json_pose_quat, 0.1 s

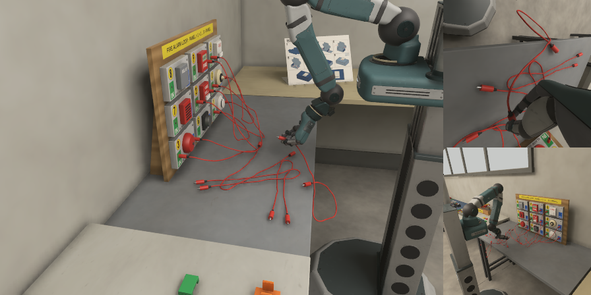R 382 68 884, 81 -33 -48, -6 77 -63, 2, tips 15 35 125, 16 59 126, 7 45 64. Base. Camera 155 1236 1442, 34 -83 -45, -93 -36 -4
{"arm": {"position": [0.382, 0.068, 0.884], "rotation": [0.420, -0.178, 0.843, -0.285], "gripper": 0.002, "thumb": [0.015, 0.035, 0.125], "index": [0.016, 0.059, 0.126], "middle": [0.007, 0.045, 0.064]}, "base": [0.000, 0.000, 0.000]}

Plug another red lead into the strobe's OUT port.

{"arm": {"position": [0.400, 0.006, 0.896], "rotation": [0.389, -0.173, 0.839, -0.339], "gripper": 0.000, "thumb": [0.017, 0.050, 0.120], "index": [0.018, 0.043, 0.121]}}
